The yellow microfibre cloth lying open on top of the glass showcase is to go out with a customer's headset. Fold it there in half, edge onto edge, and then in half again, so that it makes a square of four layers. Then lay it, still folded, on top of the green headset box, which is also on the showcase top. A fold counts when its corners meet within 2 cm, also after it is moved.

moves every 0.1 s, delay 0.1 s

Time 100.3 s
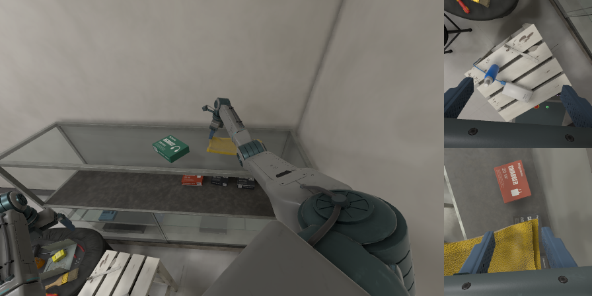C539 R487636456471595511524496597058e532598364 L346659313500600500574500567110e405625247

R506479499
hold
R502492499
hold
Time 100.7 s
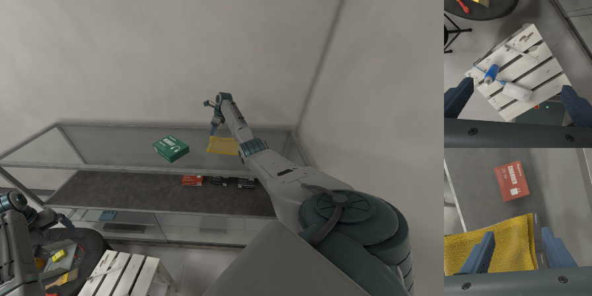C539 R488631456471595511524496597058e532596365 L346659313500600500574500567110e405625247

hold
hold
R506497495499504500490
R512496493498509500500
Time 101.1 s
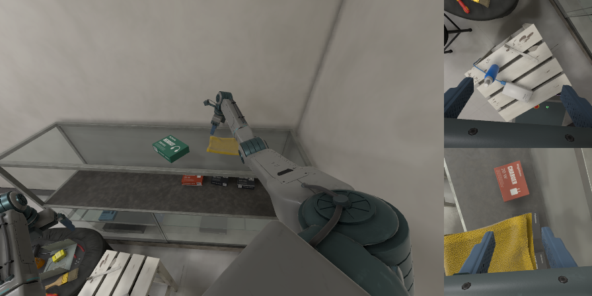C539 R489630456471595511525496597058e533596365 L346659313500600500574500567110e405625247

R521494490497515500500
R526493489497518500500
R529493487496520500500
R530493487496521500500
